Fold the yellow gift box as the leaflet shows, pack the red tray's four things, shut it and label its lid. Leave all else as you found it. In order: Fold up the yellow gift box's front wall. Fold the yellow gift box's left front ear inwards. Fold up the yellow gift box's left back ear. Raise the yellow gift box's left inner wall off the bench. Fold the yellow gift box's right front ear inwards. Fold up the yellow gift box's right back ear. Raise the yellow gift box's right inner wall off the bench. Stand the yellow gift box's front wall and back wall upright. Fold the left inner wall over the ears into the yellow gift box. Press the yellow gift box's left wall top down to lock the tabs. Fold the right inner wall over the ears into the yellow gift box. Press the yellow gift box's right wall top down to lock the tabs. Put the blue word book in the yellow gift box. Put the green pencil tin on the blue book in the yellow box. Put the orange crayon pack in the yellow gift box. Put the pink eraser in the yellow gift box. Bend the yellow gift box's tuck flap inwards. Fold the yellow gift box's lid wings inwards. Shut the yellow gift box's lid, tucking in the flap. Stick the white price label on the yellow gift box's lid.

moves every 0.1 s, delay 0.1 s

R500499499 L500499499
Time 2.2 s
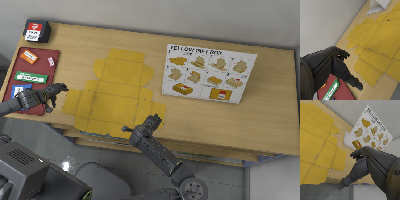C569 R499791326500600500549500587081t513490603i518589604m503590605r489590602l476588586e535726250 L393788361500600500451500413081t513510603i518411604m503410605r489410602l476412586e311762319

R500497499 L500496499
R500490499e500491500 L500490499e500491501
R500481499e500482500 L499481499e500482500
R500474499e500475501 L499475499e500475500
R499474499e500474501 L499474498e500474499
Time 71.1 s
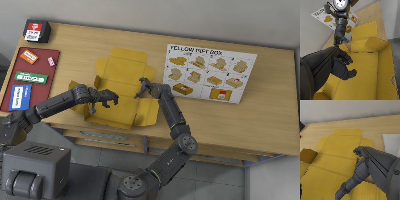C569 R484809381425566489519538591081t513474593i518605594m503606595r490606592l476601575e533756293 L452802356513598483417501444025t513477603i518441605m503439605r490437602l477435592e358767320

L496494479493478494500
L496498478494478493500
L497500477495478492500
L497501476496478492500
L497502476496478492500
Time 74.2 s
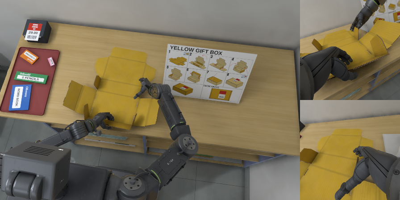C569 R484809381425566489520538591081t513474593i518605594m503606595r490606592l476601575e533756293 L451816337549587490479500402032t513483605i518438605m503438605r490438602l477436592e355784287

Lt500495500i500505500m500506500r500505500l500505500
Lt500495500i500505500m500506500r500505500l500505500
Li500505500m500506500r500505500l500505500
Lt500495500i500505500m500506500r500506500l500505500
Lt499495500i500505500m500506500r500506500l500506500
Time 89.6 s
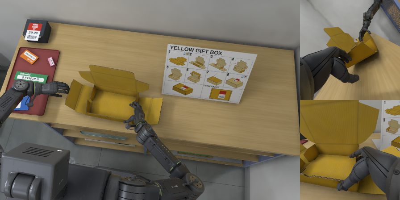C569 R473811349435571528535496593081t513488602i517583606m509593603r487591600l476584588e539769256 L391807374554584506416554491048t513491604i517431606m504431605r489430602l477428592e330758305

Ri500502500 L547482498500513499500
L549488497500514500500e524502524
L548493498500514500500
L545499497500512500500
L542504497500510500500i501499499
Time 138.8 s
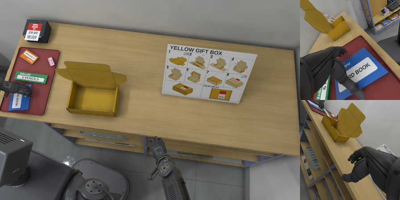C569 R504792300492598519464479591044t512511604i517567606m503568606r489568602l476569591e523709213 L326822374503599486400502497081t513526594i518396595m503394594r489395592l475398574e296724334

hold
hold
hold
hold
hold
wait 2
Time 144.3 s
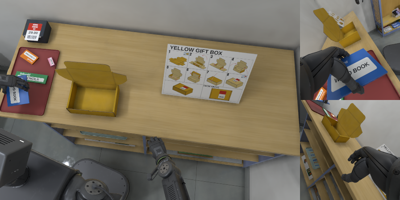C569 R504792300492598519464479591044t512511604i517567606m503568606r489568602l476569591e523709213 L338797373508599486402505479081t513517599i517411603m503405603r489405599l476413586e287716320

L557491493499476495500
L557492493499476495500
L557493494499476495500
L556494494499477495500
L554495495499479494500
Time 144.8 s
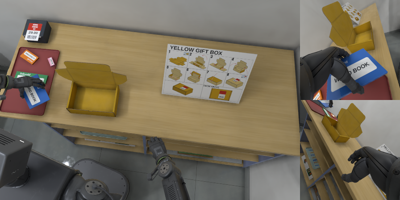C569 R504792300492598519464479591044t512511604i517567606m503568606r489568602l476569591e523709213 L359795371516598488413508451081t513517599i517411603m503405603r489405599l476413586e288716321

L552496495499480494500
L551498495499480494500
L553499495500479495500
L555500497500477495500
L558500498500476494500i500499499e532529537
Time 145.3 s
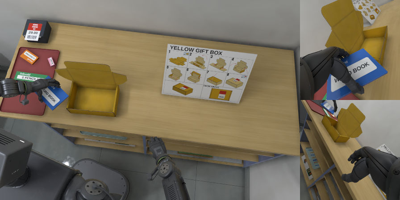C569 R504792300492598519464479591044t512511604i517567606m503568606r489568602l476569591e523709213 L380794369524597491431511428081t513517599i517411603m503405603r489405599l476413586e293721329

L558501499500475494500
L558502498500475494500
L558503498500476495500
L558504497500476495500
L557506497499476496500e565543528
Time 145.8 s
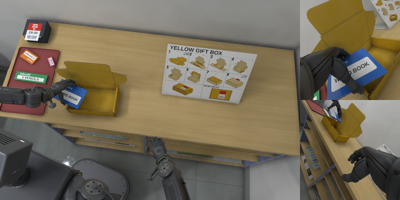C569 R504792300492598519464479591044t512511604i517567606m503568606r489568602l476569591e523709213 L404795369533595500460514409081t513517599i518410602m503404603r489405599l476413586e308735344

L556510497498476498500e571541523
L549520499497480502500e570536517
L536532502496486509500e561529510
L522542504494492514500e549521505
L510547506493496516500e539515502
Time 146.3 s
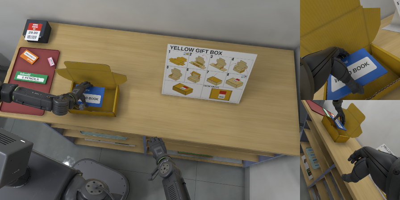C569 R504792300492598519464479591044t512511604i517567606m503568606r489568602l476569591e523709213 L427803369530595507489510401081t513517599i518410602m503404603r489405599l476413586e338752353

L504545505494499514500e529512500
L500538503496500510500e520510498
L499530501
L498525500
L498519500
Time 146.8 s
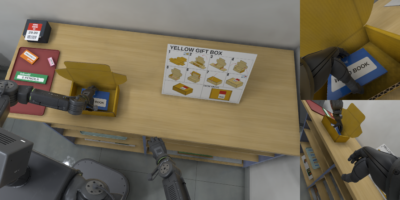C569 R504792300492598519464479591044t512511604i517567606m503568606r489568602l476569591e523709213 L429819370515599501490502400081t513517599i518410602m503404603r489405599l476413586e346756352

L499512500
L499506499t500493502i500503502m500506502r500498500l500501501
Lt501496502i500502502m500506502
Lr499500500
Lt500498501r499503501
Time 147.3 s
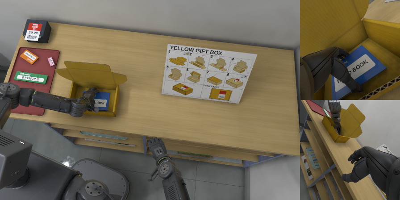C569 R504792299492598519464479591044t512511604i517567606m503568606r489568602l476569591e523709213 L428823370514599502491504401081t513515600i517409603m504404602r490404599l476414587e347758351

Lt499498500i500502500m500506502r500503501
Lt500499500i500501500m500502501r500500501
Lt501500500i500499500m500499500r500499500
Lt500501499i500498499m500499499r500498499l500498499
Lt500502499i500498499m500499499r500498498l500497498
Lt497502498i500497498m500498498r500498498l500497498
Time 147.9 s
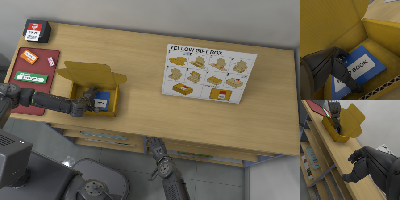C569 R504792300492598519464479591044t512511604i517567606m503568606r489568602l476569591e523709213 L429823370514599503490504401081t513517600i517408603m503402602r490403599l476413587e347758351

Lt500504498i500493496m500495497r500495497l501497498
Lt501507496i500488492m500493494r500493495l499488490
Lt501506496i501487491
Lt501504497i501490492m500498498r500497498
L498498499t500501499i500498499l499495495
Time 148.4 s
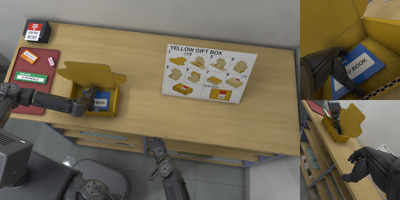C569 R504792300492598519464479591044t512511604i517567606m503568606r489568602l476569591e523709213 L429824370514599501490503400081t513524596i518397595m503395596r490396593l476404580e347758351

L498489499i500502502m500501501l500497497
L498479499501500499500l499497497
L498464498503500494500i500502502e488488506
L497452495505500489500i500501501e479485505
L490442493507500484500e467482503
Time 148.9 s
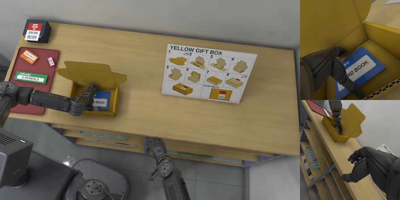C569 R504792300492598519464479591044t512511604i517567606m503568606r489568602l476569591e523709213 L428817370517599502490504401081t512525595i518396595m503396596r490395593l476401577e344755353

L481439492507500483500e458480499
L464450493505500487500e447477494
L447466496502501494500e440473488
L435481499500501500500e435469482
L429489501499501503500e435465476
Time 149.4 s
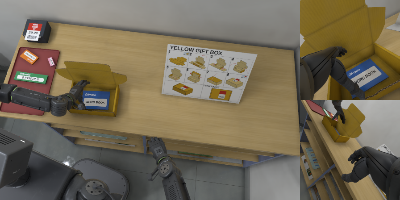C569 R504792300492598519464479591044t512511604i517567606m503568606r489568602l476569591e523709213 L420798368533594509492513401081t512525595i518396595m503396596r490395593l476401577e328748351

L427492502499501504500e437460471
L427493503498501505500
L427494506498501505500
L428495510498501506500
L429497516498501505500
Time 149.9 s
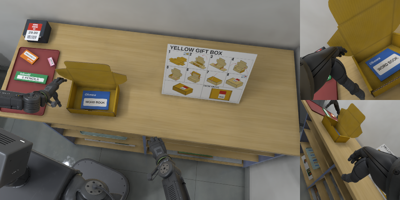C569 R504792300492598519464479591044t512511604i517567606m503568606r489568602l476569591e523709213 L388794370528596507489510401081t512525595i518396595m503396596r490395593l476401577e299729336

L431499521498501505500
L433501527498501505500
L436502532499501505500
L439504538499501505500
L442505542499501505500
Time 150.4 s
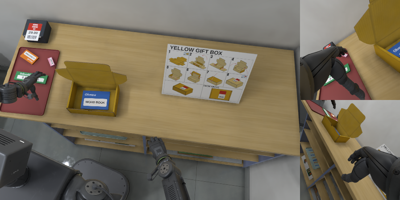C569 R504792300492598519464479591044t512511604i517567606m503568606r489568602l476569591e523709213 L363794379522598504487507401081t512525595i518396595m503396596r490395593l476401577e290718325

L445507546499501505500
L449507547
L457506542500500503500
L467504534500500503500
L479502521
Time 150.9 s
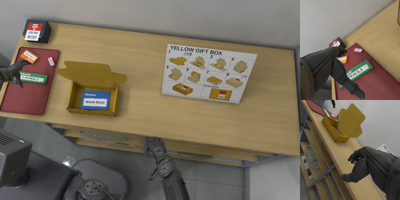C569 R504792300492598519464479591044t512511604i517567606m503568606r489568602l476569591e523709213 L341797397516599502485504401081t512525595i518396595m503396596r490395593l476401577e289717323

hold
hold
hold
hold
hold
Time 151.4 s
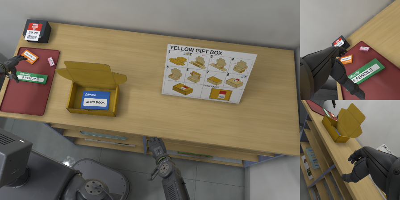C569 R504792300492598519464479591044t512511604i517567606m503568606r489568602l476569591e523709213 L336798402514599502485504401081t512525595i518396595m503396596r490395593l476401577e290718325

hold
L500500499
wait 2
L501509500t500496503i500506504m500505504r500507504l501505504
L501517501t500489506i500512507m500511507r500512507l501510508
L501524502t500489507i500513508m500513508r500513508l500511508
L501525503t500491505i500512506m500513505r500512505l500510506
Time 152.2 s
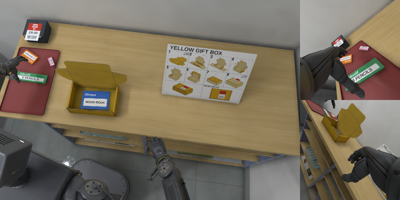C569 R504792300492598519464479591044t512511604i517567606m503568606r489568602l476569591e523709213 L336800403514599502485504401081t512521597i518401599m503400600r490401597l477407582e290719326

L501526502i500511504m500513502r500512503l500509505
L501525502t500494502i500511502m500512501r500511501
L501526502t500490502i500508501m500506500r500506500
L501525502t500489502i500505500m500504500r500504500
L501525501m500502500
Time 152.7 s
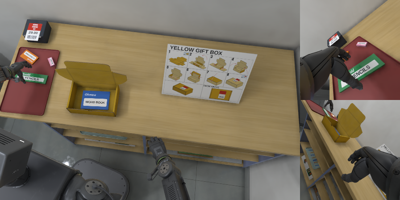C569 R504792300492598519464479591044t512511604i517567606m503568606r489568602l476569591e523709213 L337811404514599502485504401076t512508604i518419605m503419605r490419602l477420590e293724330

L500524501t500496501i500503500m500502500r500502500
L500524500t500492501i500505501m500503500
L499522499t500499500i500499500m500500501
L500515499i500498500m500499500e506508506
Lm500499500
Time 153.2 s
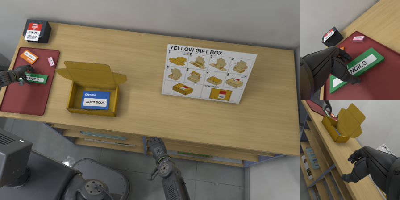C569 R504792300492598519464479591044t512511604i517567606m503568606r489568602l476569591e523709213 L337821405514599502485504401061t512497605i518424606m504422605r490421602l477420590e297731333

L500503499
hold
Lt501502499
Lt502502499
Lt501497500i500505500m500505500r500505500l500504502
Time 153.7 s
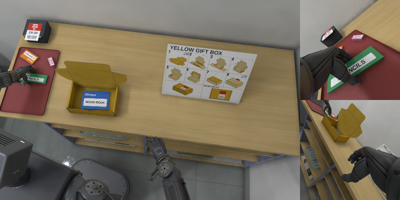C569 R504792300492598519464479591044t512511604i517567606m503568606r489568602l476569591e523709213 L337822405514599501485503401064t511498605i518422605m503421605r490421602l477420590e297731334

Lt501494500
Li500505500m500505500r500505500l500504501
Li500505500m500505500r500505500l500506501
Lt501493501i500505500m500505500r500505500l500506500
Li500505500m500505500r500505500l500505500
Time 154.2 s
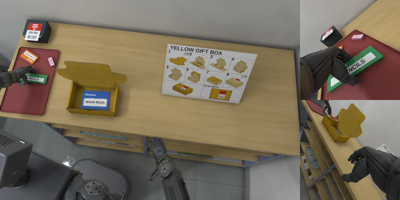C569 R504792300492598519464479591044t512511604i517567606m503568606r489568602l476569591e523709213 L337823404514599501485503401059t512498604i518428605m504425605r490427602l477426592e297731334

Li500505500m500505500r500505500l500504500
Lt501494500i500505500m500505500r500505500l500505500
Li500505500m500505500r500505500l500505500
Lt501498500i500505500m500505500r500505500l500504500
Lt501499500i500499500r500502500l500505500
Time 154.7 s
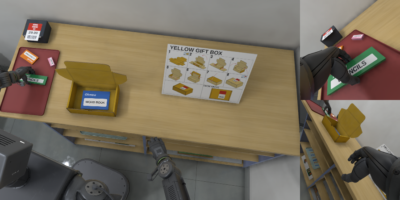C569 R504792300492598519464479591044t512511604i517567606m503568606r489568602l476569591e523709213 L337823404514599501485503401052t512497604i518434605m504431605r490434602l477435592e297731334

Lm500505500r500499500l500505500
Li500498500m500505500l500505500
Ll500505500
Lm500505500l500505500
Ll499500500
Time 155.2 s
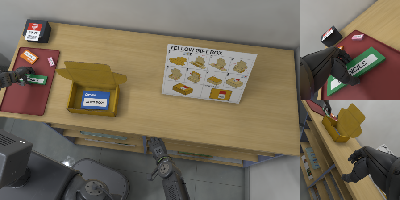C569 R504792300492598519464479591044t512511604i517567606m503568606r489568602l476569591e523709213 L337823405514599502485504401052t512499604i518434606m504435605r490435602l477442592e297731334

Lm500505500l500499500
hold
Lt501493501i500502500m500501500r500501500l500497500
Lt501488500i500505499m500502499
Lt501484500i500507499m500503499r500502500
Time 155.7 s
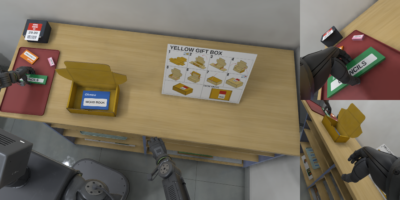C569 R504792300492598519464479591044t512511604i517567606m503568606r489568602l476569591e523709213 L337822405514599502485504401050t512498604i518435606m504436605r490435602l477441592e297731334

Lm500504499
Lm500505499l500501500
Lt501485499i500506499r500502500
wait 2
L499499500
L499492500
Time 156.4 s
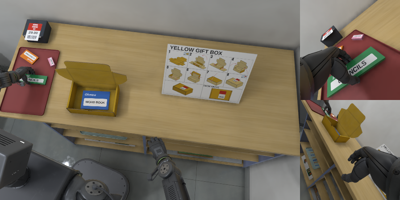C569 R504792300492598519464479591044t512511604i517567606m503568606r489568602l476569591e523709213 L337823404514599501485504401048t512497604i518436605m504436605r490437602l477440592e297731334

L499480501
L500466500
L500455499
L500448498
L500450498
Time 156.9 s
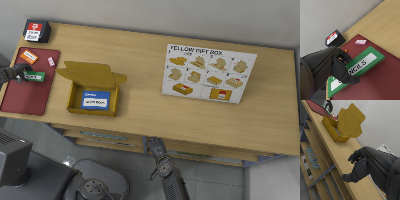C569 R504792300492598519464479591044t512511604i517567606m503568606r489568602l476569591e523709213 L337810405514599502485504401048t513496604i518436605m504436605r490436602l477440592e293724330

L500457499
L500470499
hold
L500493499
hold
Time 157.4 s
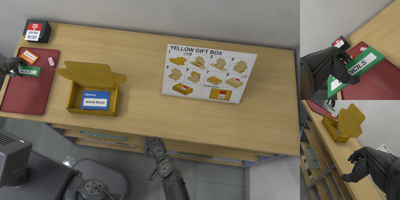C569 R504792300492598519464479591044t512511604i517567606m503568606r489568602l476569591e523709213 L337798405514599502485504401048t513496604i518436605m504436605r490436602l477440592e291719327

Lt499486500m500506499r500502499
L500499499
L502499497
L510497488501500499500
L520495476501500498500
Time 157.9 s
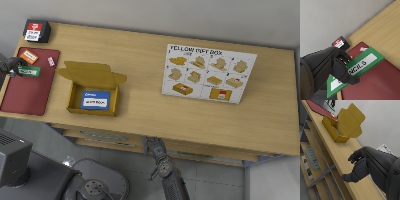C569 R504792300492598519464479591044t512511604i517567606m503568606r489568602l476569591e523709213 L337798405514599502485504401048t512496604i518436605m504436605r490436602l477440592e291719326

L531493463501499497500
L539492454501499497500
L546491450501499496500
L550492451501499496500
L554493454502499495500
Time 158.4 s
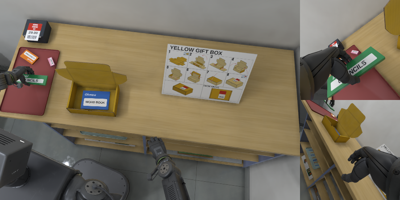C569 R504792300492598519464479591044t512511604i517567606m503568606r489568602l476569591e523709213 L353795387518598504487506401048t512496604i518436605m504436605r490436602l477440592e289717323

L558495458502499495500
L560496464502499495500
L563498469501500495500
L565499475502500494500e530532536
L567501480502500494500e538535540
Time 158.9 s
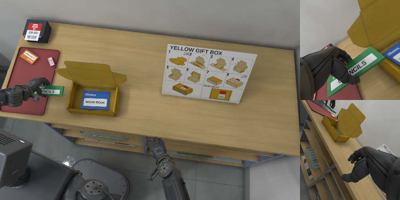C569 R504792300492598519464479591044t512511604i517567606m503568606r489568602l476569591e523709213 L375794374524597506488509401048t512496604i518436605m504436605r490436602l477440592e293723329

L568502486502499494500
L569504490502499494500
L570505494502499494500
L570505495502499495500
L569506496502499495500e564534526
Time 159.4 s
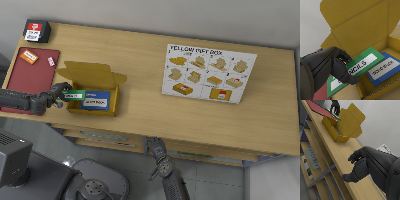C569 R504792300492598519464479591044t512511604i517567606m503568606r489568602l476569591e523709213 L403796369531594510491513401048t512496604i518436605m504436605r490436602l477440592e311739345

L566510496501499497500
L554520498499499503500
L540531499496500510500
L523538500493500515500
L511540501493500516500e536511504
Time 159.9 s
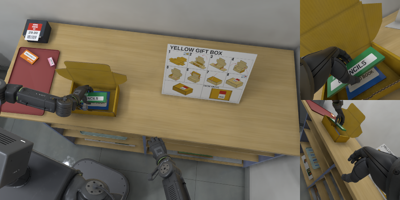C569 R504792300492598519464479591044t512511604i517567606m503568606r489568602l476569591e523709213 L427805368526596507491510401048t512496604i518436605m504436605r490436602l477440592e339753353

L503537501494500512500e525508501
L500532501497500508500
L499527500
L499522499
L498515499
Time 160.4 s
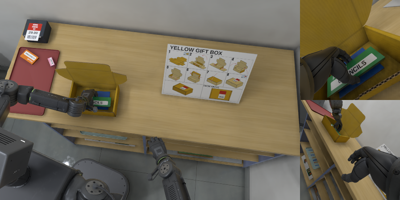C569 R504792300492598519464479591044t512511604i517567606m503568606r489568602l476569591e523709213 L428819369514599502490504401048t512496604i518436605m504436605r490436602l477440592e346756352

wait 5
Lt499493500i500503500m500503500r500501500
Lt500499500i500501500m500501500r500501500
Lt500501500i500499500m500499500r500499500l500499500
Lt500501500i500498500m500498500r500498500l500498500
Lt500502500i500497500m500497500r500497500l500497500
Lt500502500i500497500m500496500r500496500l500496500
